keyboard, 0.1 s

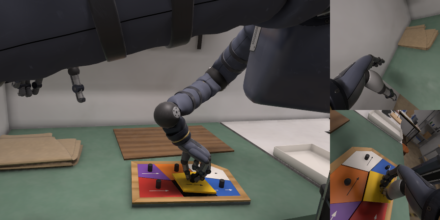R 114 400 712, -5 100 4, 100 4 8, 8, tips 15 35 123, 24 58 125, 6 58 125, -10 43 56, -22 42 50. L -218 127 529, 0 100 0, 96 0 -29, 96, tips 15 12 123, 21 -106 124, 4 -106 125, -13 -107 122, -28 -104 102. Base. Camera 456, 2 27 96, 100 -7 0

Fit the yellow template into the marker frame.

R> f2 x8
